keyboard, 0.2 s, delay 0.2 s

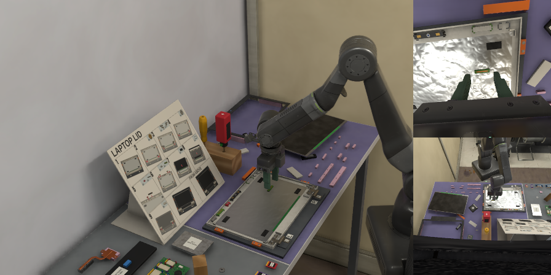R 144 1095 1498, 0 100 0, 56 0 83, 45. Base. Camera 1142, -4 52 86, 100 7 0

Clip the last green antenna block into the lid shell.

> f3
